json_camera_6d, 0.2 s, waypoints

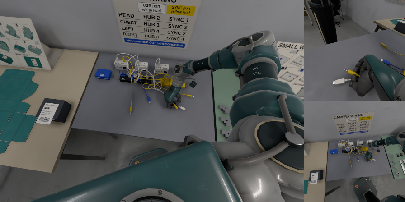R 136 31 787, 31 65 69, -84 52 -12, 0, tips 18 36 106, 18 56 108, 7 44 64, -9 41 57, -22 41 51. Base. Head -18 65. Camera 741, 0 -41 -91
{"arm": {"position": [0.136, 0.031, 0.787], "rotation": [0.436, 0.544, -0.717, -0.844, 0.525, -0.115], "gripper": 0.000, "thumb": [0.018, 0.036, 0.106], "index": [0.018, 0.056, 0.108], "middle": [0.007, 0.044, 0.064], "ring": [-0.009, 0.041, 0.057], "little": [-0.022, 0.041, 0.051]}, "base": [0.000, 0.000, 0.000], "head": [-0.316, 1.142]}

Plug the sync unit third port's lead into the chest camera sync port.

{"arm": {"position": [0.135, 0.023, 0.774], "rotation": [0.435, 0.543, -0.718, -0.844, 0.524, -0.115], "gripper": 0.000, "thumb": [0.019, 0.043, 0.103], "index": [0.021, 0.048, 0.104], "middle": [0.007, 0.045, 0.063], "ring": [-0.010, 0.042, 0.056], "little": [-0.021, 0.041, 0.051]}, "base": [0.000, 0.000, 0.000], "head": [-0.316, 1.142]}
